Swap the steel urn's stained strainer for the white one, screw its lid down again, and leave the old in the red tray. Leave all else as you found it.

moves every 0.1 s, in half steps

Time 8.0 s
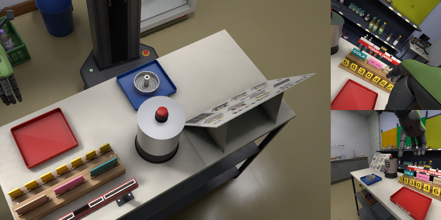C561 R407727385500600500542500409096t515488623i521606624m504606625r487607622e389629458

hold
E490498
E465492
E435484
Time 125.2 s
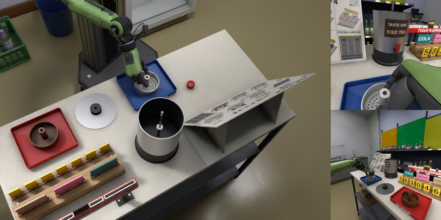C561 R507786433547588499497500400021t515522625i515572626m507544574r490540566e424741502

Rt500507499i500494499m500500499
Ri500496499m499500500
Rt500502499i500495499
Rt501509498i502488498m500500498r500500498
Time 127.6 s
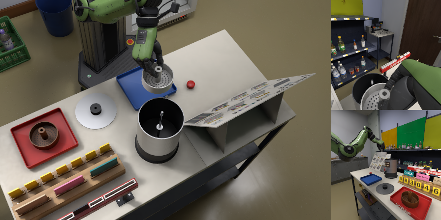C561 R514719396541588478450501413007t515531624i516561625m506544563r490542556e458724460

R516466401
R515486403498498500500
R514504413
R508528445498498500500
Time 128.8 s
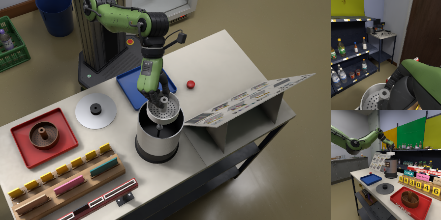C561 R518722372541588478452500413007t516531624i516561625m506545563r490543556e466715454

R500518498502500500500
R500518500
R502516500
R500514500
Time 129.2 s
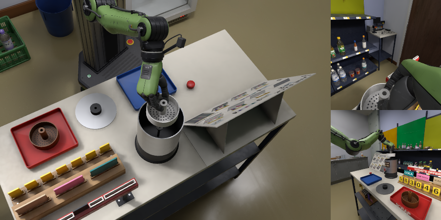C561 R518726372541589478452501413007t516531624i516561625m506545563r490543556e465716454

hold
hold
hold
R502518502
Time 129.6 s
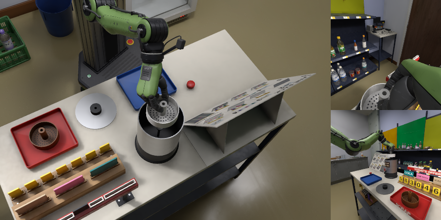C561 R518727371541589478452501413007t516531624i516561625m506545563r490543556e465716455

R502540502500498500500
R500552502500496502500
R500552500498494502500
R500552500498494500500
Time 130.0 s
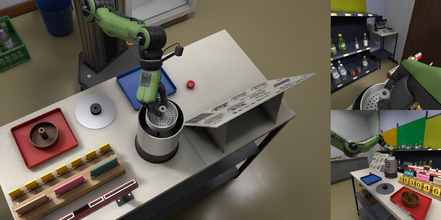C561 R518736372541589479454500411007t516531624i516561625m506545563r490543556e463720457

R500552500498494500500
R500552500
R500550500500496500500
R500544500500496500500
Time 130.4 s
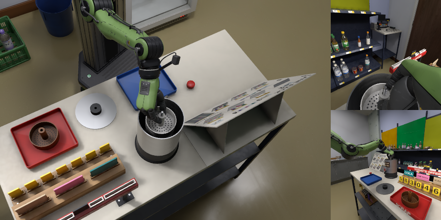C561 R518748372542589480457500410007t516531624i516561625m506545563r490543556e462723460

R500534500
R500518500500498500500
R500506500
hold
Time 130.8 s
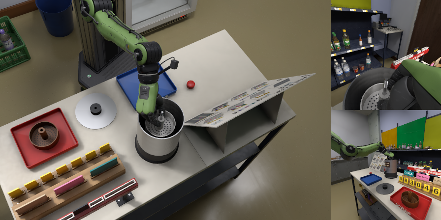C561 R518752372542589480459500409007t516531624i516561625m506545563r490543556e461724461

hold
hold
Rt501514496i501486496
Rt500505499i500495499
Rt500499500i500501500
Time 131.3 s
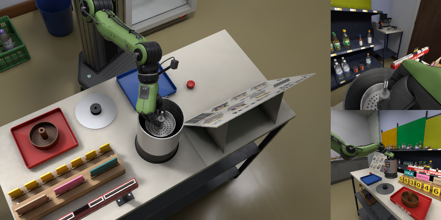C561 R518752372542589480459500409008t516530624i516561626m506545562r490543556e462724461

Rt500498500i501502500
Rt500497500i500503500
Rt500496500i500504500
Rt500492500i500509500m500499505r500498504
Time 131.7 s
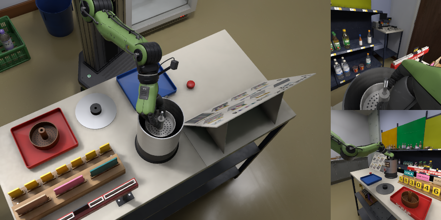C561 R518752372542589481459500409015t516526624i516566626m506545563r490543556e461724461

Rt499494500i499507500m500498507r500499505
Rm500498507r500499505
Rm500500506r500499505
Rm500500502r500499505
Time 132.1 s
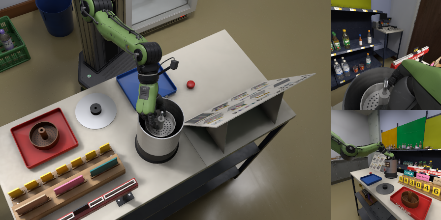C561 R518752372542589481459500409022t515521624i515572626m506543572r490541563e462724461

Rm500500502r500499504
R500496500m500500502
R500476500500502500500
R500452500500504500500m500501502
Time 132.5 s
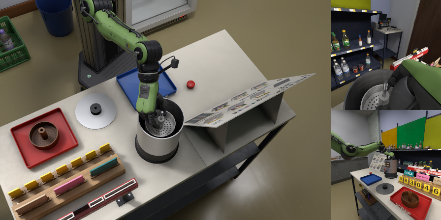C561 R518749372542589480458500409022t515521624i515572626m506543573r490540566e462724460

R500438502500504500500
R500436502500504500500
R500436500500504500500
R494436501498504502500
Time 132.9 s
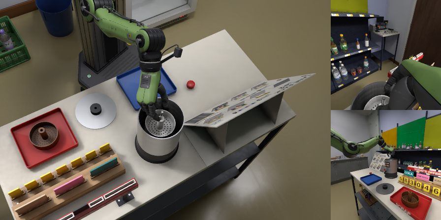C561 R518735372541589478455499411022t515521624i515572626m506544574r490540566e463720457

R467440510491500507500
R439450521484496516500
R420476529474482529500
R418502533469470539500
